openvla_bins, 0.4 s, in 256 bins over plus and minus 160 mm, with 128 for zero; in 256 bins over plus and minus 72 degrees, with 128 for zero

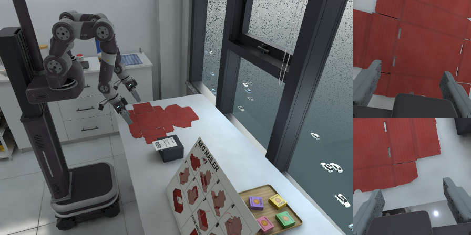R -270 3 1319, 42 74 53, 33 42 -85, 94. L -256 -127 1536, 43 80 42, 33 30 -90, 94. Base. Camera 838, 1 -85 -53

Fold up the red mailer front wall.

128 148 135 127 128 122 255 134 152 125 127 130 124 255 128 128 128
